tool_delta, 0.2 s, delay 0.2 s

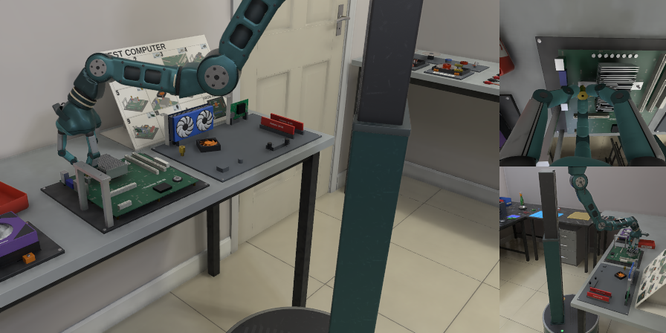R -385 514 1072, 2 100 2, 95 -3 32, 13, tips 0 -15 152, 13 7 153, -14 8 153. Base. Camera 579, 1 43 90, 100 -2 0

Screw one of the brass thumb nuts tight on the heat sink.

R514506497498500446507t500496499i503502499m497501499 B500500500
